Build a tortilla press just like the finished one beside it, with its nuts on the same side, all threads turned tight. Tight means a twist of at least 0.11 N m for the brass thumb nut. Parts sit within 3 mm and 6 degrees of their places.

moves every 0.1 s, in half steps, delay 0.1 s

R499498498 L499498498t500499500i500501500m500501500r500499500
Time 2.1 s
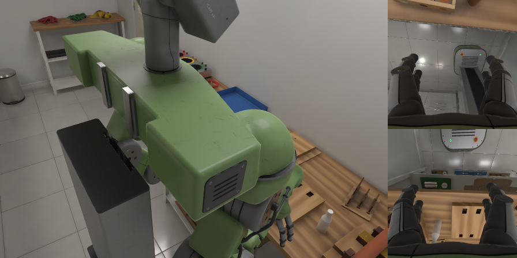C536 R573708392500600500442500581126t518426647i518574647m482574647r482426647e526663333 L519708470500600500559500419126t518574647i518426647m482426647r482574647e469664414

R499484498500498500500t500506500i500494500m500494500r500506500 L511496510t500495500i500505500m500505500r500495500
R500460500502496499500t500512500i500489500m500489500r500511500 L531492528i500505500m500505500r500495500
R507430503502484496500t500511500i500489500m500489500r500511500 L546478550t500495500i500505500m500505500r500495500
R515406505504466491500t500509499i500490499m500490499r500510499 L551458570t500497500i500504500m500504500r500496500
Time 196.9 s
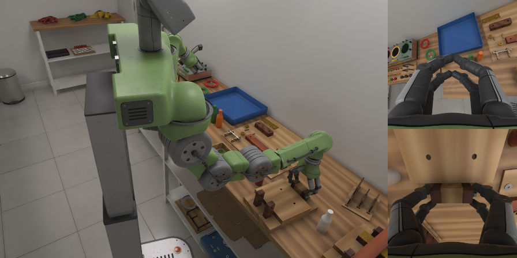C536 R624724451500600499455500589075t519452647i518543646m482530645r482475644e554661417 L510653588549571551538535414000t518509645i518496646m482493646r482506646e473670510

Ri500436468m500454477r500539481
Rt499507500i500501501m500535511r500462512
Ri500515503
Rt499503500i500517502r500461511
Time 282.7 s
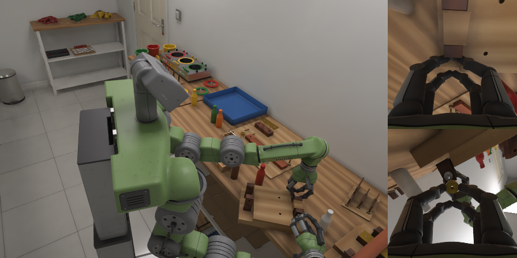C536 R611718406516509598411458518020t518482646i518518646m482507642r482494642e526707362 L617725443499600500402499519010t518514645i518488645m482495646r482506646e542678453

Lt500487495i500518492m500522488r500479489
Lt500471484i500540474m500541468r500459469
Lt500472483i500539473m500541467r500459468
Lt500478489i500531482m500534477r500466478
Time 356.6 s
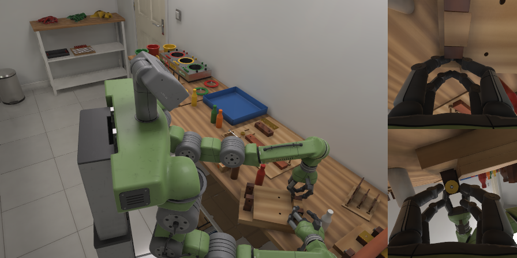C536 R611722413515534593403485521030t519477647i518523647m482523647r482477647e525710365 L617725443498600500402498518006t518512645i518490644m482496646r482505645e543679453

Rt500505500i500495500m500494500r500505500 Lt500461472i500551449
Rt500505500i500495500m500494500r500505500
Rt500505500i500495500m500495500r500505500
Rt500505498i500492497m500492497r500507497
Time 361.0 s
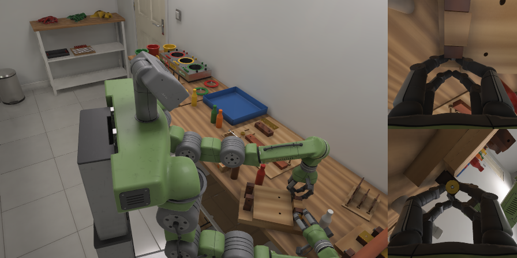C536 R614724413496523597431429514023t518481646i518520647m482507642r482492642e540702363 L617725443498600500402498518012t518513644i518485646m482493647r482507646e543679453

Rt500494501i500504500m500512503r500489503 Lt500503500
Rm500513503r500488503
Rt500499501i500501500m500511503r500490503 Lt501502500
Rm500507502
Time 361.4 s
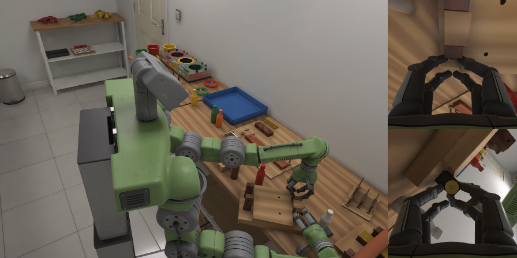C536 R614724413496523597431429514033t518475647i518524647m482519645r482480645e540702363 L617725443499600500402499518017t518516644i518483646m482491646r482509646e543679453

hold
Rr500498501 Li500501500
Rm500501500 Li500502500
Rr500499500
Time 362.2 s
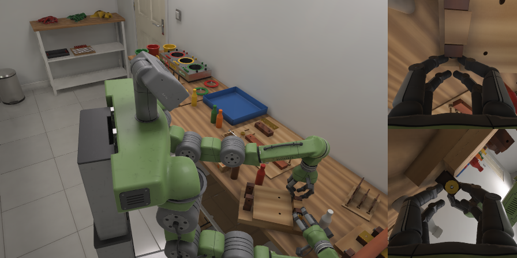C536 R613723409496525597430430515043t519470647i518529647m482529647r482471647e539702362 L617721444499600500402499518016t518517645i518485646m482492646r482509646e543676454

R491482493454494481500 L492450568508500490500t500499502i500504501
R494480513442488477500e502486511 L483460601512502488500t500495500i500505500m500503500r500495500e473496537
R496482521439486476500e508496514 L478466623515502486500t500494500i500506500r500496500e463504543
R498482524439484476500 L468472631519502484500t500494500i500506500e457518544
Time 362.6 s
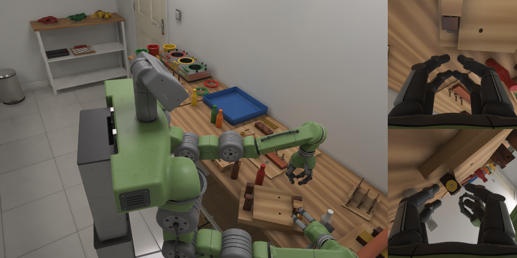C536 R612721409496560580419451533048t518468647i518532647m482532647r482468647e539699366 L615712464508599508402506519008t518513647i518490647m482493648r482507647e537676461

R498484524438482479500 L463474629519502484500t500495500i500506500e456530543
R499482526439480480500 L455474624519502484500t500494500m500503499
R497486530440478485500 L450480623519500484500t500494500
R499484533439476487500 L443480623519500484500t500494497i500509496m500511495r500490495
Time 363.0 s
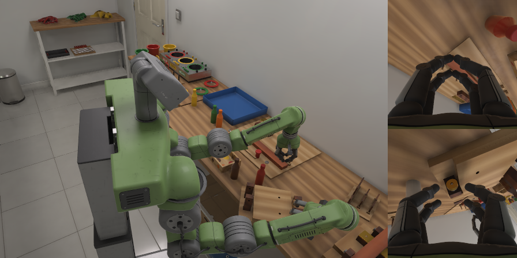C536 R612719414498589546409479535048t518468647i518532647m482532647r482468647e542691376 L607707491520596521404515522000t518507647i518494647m482493648r482507648e527684471

R498486536440476489500 L437480621519500484500t500490495i500516492m500517492r500484492
R499486545441476491500 L432480617518500487500t500497498i500506497m500507497r500494497e455554538
R497488550448478494500 L425482612518502487500i500506498m500507497r500493498
R499496545467488496500e509456555 L420482608518502487500m500506497r500494497
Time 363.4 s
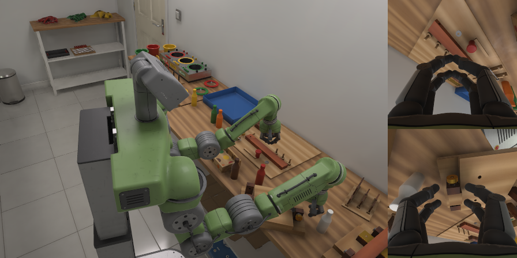C536 R613717421499600509403497525048t518468647i518532647m482532647r482468647e547682391 L595703514529590531406522525000t518507647i518495647m482494647r482506647e516695479

R499504533e502472527 L414482602517500485500e472522519
R498506515 L407482595515500486500i500506497
R498502504 L400484590515500486500t500497498r500494497
L395484586516500488500i500505497m500506497
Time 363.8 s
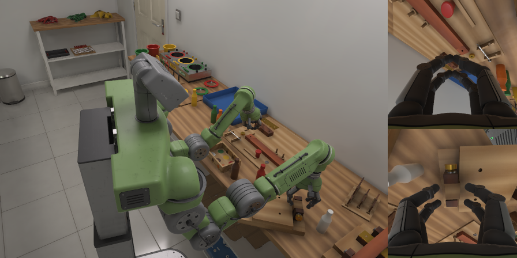C536 R613718427500600499402500522048t518468647i518532647m482532647r482468647e546678395 L576699536539583540409529529000t518507647i518495647m482494647r482506647e503704486

L394486580514500489500
L389486575513500490500
L385486569511500491500r500495497
L380488560510500494500m500505497
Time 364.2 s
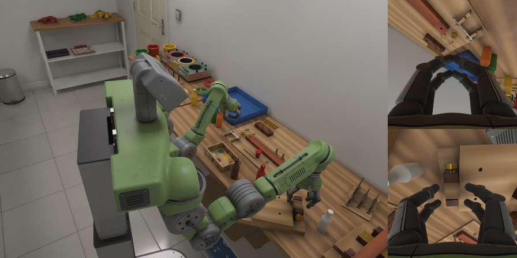C536 R613717427500600500402500522048t518468647i518532647m482532647r482468647e547678395 L553696554546575548412534532000t518508646i518495646m482494647r482506647e489710489

L376488553507500496500t500497499
L373490545503498498500r500495498
L374492538
L384498527i500504498
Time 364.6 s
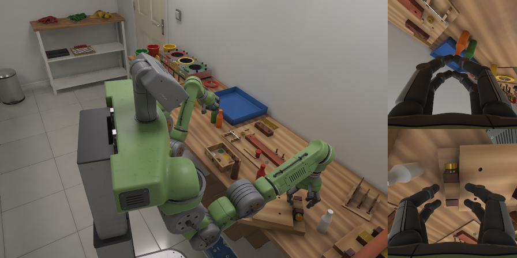C536 R613717427500600500402500522048t518468647i518532647m482532647r482468647e547678395 L523694566549571551413536534000t518508646i518495646m482494646r482506646e476711490

L397504519t500497498
L426510509
L455512503
L479508501t500498499m500504498r500496498
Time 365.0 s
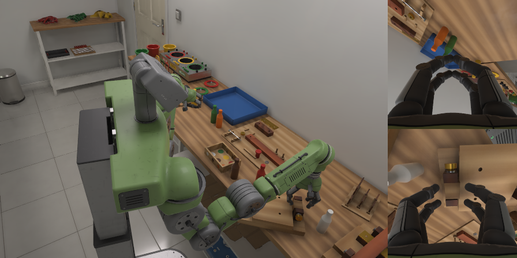C536 R613717427500600500402500522048t518468647i518532647m482532647r482468647e547678395 L508696569549571551413536533000t518508646i518495646m482494646r482506646e470711489

Le501518513
Le504516514
hold
hold
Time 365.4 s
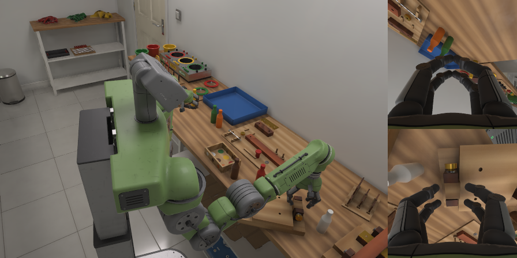C536 R613717427500600500402500522048t518468647i518532647m482532647r482468647e547678395 L506696569548571551413535533000t518508646i518495646m482493646r482506646e469713490

hold
hold
R498500497
R499500494 L500498496
Re502498499 L501498495e502506503
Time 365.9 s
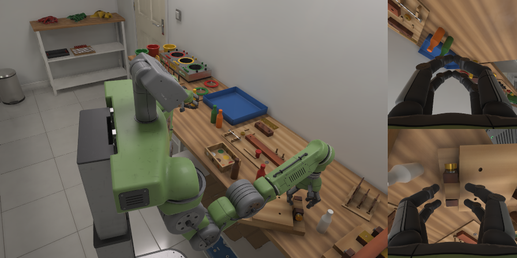C536 R613718426500600500402500522048t518468647i518532647m482532647r482468647e547679394 L506696569548571551412535533000t518508646i518495646m482493646r482506646e470712490

Lm500504498
hold
R499498498
R499500498500498500500 Li500503498r500497498
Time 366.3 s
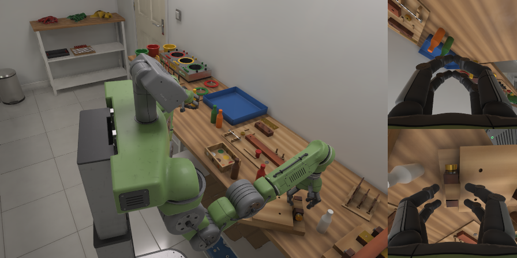C536 R613718426500600500402500522048t518468647i518532647m482532647r482468647e547678394 L507696569548571551412535533000t518508646i518495646m482493646r482506646e470713490

R499508498
R497518499
R497524499500498500500 L498498497
R497524499
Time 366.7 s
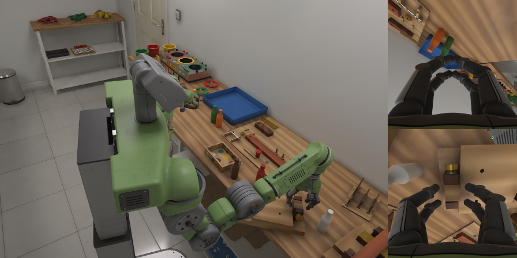C536 R613721426500600500402500521048t518468647i518532647m482532647r482468647e546681394 L507696568548571551412535533000t518508646i518495646m482494646r482507646e470713490

R499520498
R499518498
R498512497
hold
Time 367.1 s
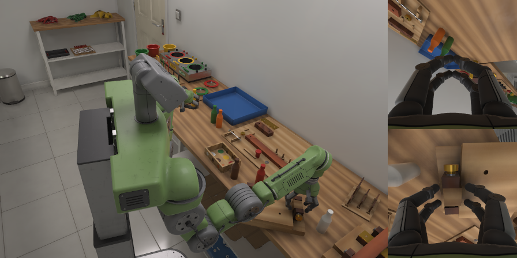C536 R613725427500600499402500520048t518468647i518532647m482532647r482468647e546684394 L507696568548571551412535533000t518508646i518495646m482494646r482507645e470713490

hold
Rt500503500i500498500m500498500r500502500
Rt500506500i500494500m500495500r500505500 Li500504499
Rr500505500
Rt500506500i500494500m500495500r500505500
Rt500506500i500494500m500495500r500505500
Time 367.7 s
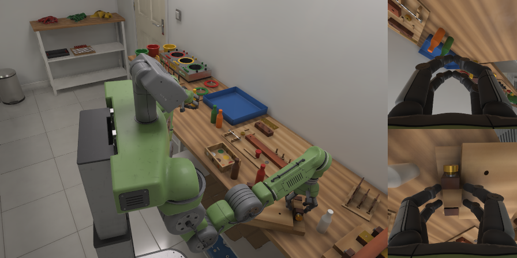C536 R613725426500600500402500520038t518473647i518527647m482528647r482472647e546684394 L507696568548571551412535533000t518508646i518495646m482494646r482507645e470713490

Rt500506500i500494500m500495500r500505500
Rt500502499i500499500m500495500r500505500
Rm500495500r500505500
Rt500517493i500477491m500479492r500521492
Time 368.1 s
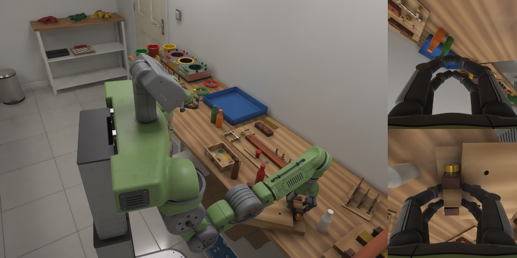C536 R613725426500600500402500520032t518476647i518525647m482524647r482476647e546684394 L507696568548571551412535533000t518508646i518495646m482494646r482507646e470713490

Rt500535483i500454473m500457475r500544475 Lm500503499
Rt500547469i500441451m500443453r500557453
Rt500546468m500443453r500557452
Rt500545469r500556454 Lm500503498
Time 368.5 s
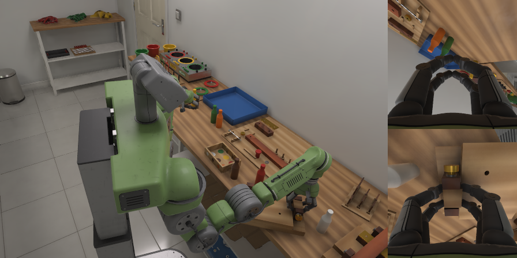C536 R613725426500600499402500520027t518479646i518523646m482522646r482479645e546684394 L507696568548571551412535533000t518508646i518495646m482493646r482506645e470713490

hold
Rr500555455
Lr500497499
hold
R499496498
hold
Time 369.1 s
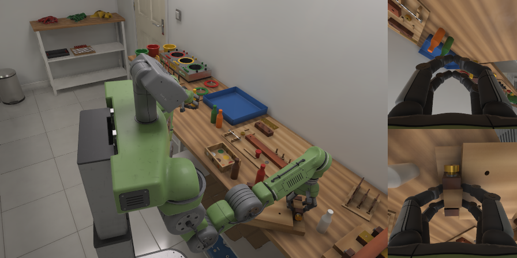C536 R613725426500600499402500520027t518480645i518523646m482522646r482479645e546684394 L507696568548571551412535533000t518508646i518495646m482493645r482506645e470713490

hold
Lt500498499
R497496499
R498496504502496499500
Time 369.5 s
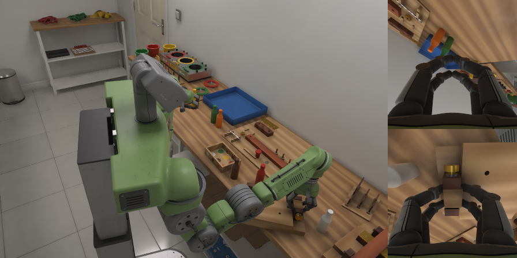C536 R613725427500600499402500520027t518480645i518523646m482522646r482479645e546684394 L507696568548571551412535533000t518508646i518495646m482493645r482506645e470713490

R496496509502488499500
R496496512500484500500
R495496515500482500500 Lm500504499
R497496518502480499500
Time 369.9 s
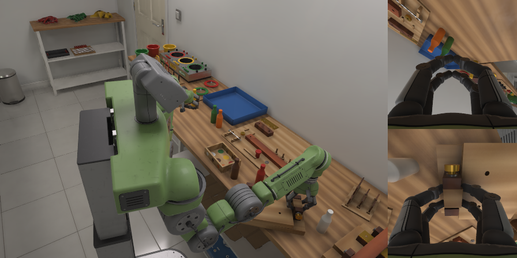C536 R613725428500600500401500513027t518480645i518523646m482522646r482479645e546684396 L507696568548571551412535533000t518508646i518495646m482493645r482506645e470713490

R498496520502480499500t501544471
R498496520500480500500
R501496521500480500500 Lr500496499
R505496520502480499500
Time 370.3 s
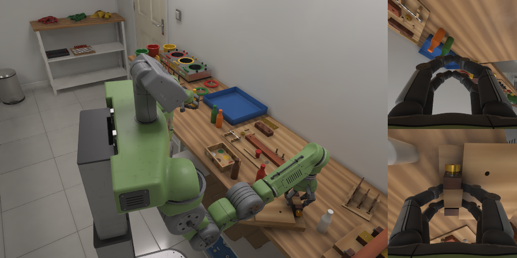C536 R613725433500600500400500497027t519480645i518523646m482522646r482479645e548684398 L507696568548571551412535533000t518508646i518495646m482494646r482507646e470713490

R506496518502482499500
R504496511502488499500
hold
hold
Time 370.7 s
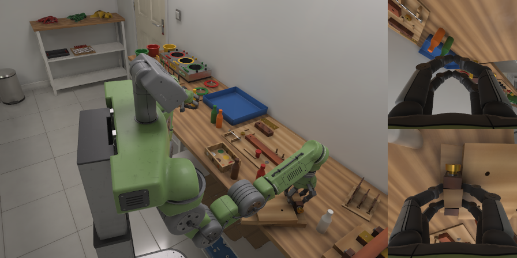C536 R614725436500600500401500490027t519480645i518523646m482522646r482479645e549684400 L507696568548571551412535533000t518508646i518495646m482493646r482506646e470713490

R499496498500498500500
hold
hold
R503496505502490499500
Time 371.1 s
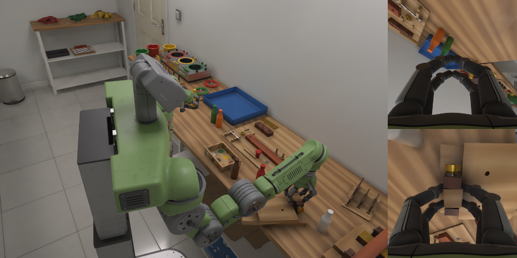C536 R614725436500600500401500489027t519480645i518523646m482522646r482479645e549684400 L507696568548571551412535533000t518508646i518495646m482493646r482506646e470713490

R510496513500482500500
R517496520500480500500t499543472
R522496524502478499500i500440451m500444453
R525496522502478499500
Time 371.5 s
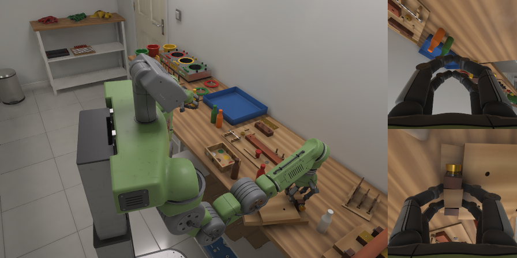C536 R617725439499600500402499479027t519480645i518524646m482522646r482479645e553682403 L507696568548571551412535533000t518508646i518495646m482493646r482506646e470713490

R528496523502480499500
R529496522502480499500 Lr500497498
R531496521501482497500
R533496520499486498500
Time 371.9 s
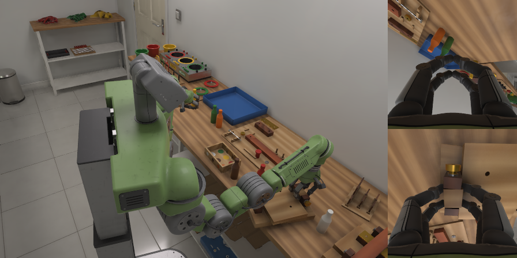C536 R623725445499600500406499465027t519480645i518524646m482522646r482479645e559679407 L507696568548571551412535533000t518508646i518495646m482493646r482506646e470713490

R533496520502488499500
R531496517502490499500
R526496512
R514496508502496499500
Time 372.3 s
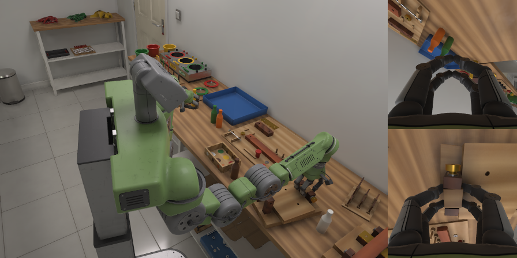C536 R630725449499600499409499459027t519480645i518524646m482522646r482479645e565672411 L507696568548571551412535533000t518508646i518495646m482494646r482507645e470713490

hold
R499496498
hold
R498496497
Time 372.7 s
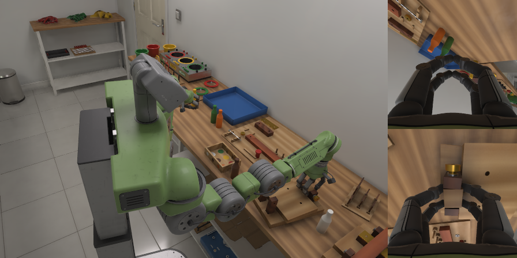C536 R631725450500600500409500458027t519480645i518523646m482522646r482479645e565671411 L507696568548571551412535533000t518508646i518495646m482494646r482507645e470713490

hold
hold
R496496498500506500500
R496496498500512500500
R496496498500514500500
